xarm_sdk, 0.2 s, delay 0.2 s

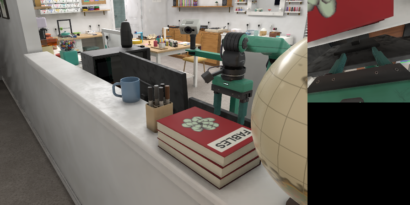R 368 50 55, 3 0 -100, -1 -100 0, 78. Camera 950 501 389, -53 -77 -37, -82 58 -4
arm.set_servo_cartesian([368.2, 49.7, 55.3, -179.8, -1.4, -0.4])
arm.set_gripper_position(604)

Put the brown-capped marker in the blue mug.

arm.set_servo_cartesian([388.6, 8.0, 99.0, -178.4, -16.3, -4.4])
arm.set_gripper_position(154)
